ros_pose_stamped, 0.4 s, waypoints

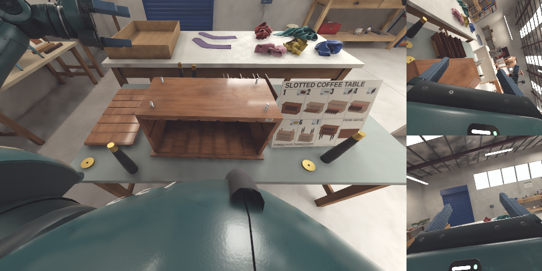R 521 -261 589, 88 9 46, 10 -100 0, 110. L 528 342 446, 61 -76 -21, -42 -53 74, 110. Base. Head 13 51. Camera 103 17 565, 61 14 -78, 22 -98 0
right_pose: {position: {x: 0.5209, y: -0.2605, z: 0.5889}, orientation: {x: -0.519, y: -0.025, z: -0.853, w: 0.043}}
right_gripper: {position: 0.1100}
left_pose: {position: {x: 0.5283, y: 0.3419, z: 0.4455}, orientation: {x: 0.777, y: -0.017, z: 0.405, w: 0.482}}
left_gripper: {position: 0.1100}
base: {forward: 0.0000, left: 0.0000, turn_left: 0.000}
head: {pan: 0.223, tilt: 0.898}

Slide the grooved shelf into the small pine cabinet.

right_pose: {position: {x: 0.5211, y: -0.2608, z: 0.5891}, orientation: {x: -0.519, y: -0.025, z: -0.853, w: 0.043}}
left_pose: {position: {x: 0.5285, y: 0.3419, z: 0.4458}, orientation: {x: 0.777, y: -0.017, z: 0.405, w: 0.482}}
base: {forward: -0.0241, left: 0.0702, turn_left: -0.053}
